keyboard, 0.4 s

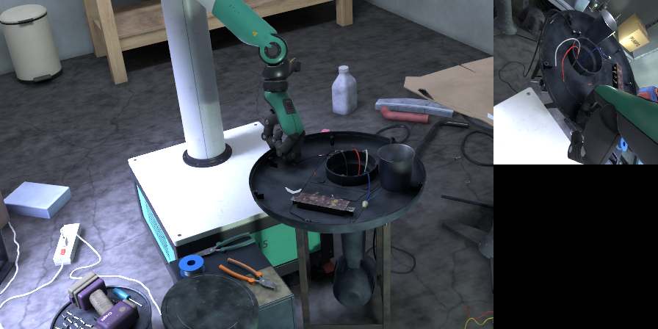R -18 842 1480, -44 89 14, 52 38 -76, 8, tips 23 39 134, 26 80 134, 9 55 82. Camera 1303, -5 51 86, 99 11 0

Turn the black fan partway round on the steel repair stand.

> z4 index -1 3 1 middle 0 -1 7
